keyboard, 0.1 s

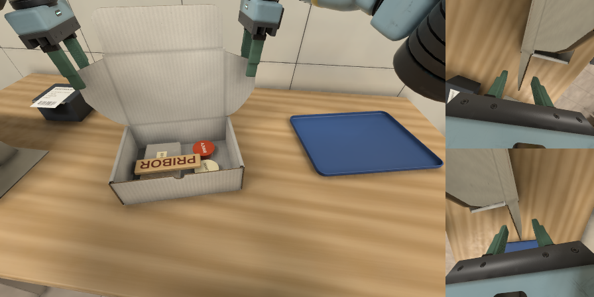R 56 188 450, -11 99 -5, -16 4 99, 50. L -286 188 395, 12 99 -1, 16 -3 -99, 50. Base. Head -10 45. Camera 1200, 0 71 71, 100 0 0

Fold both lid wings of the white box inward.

-
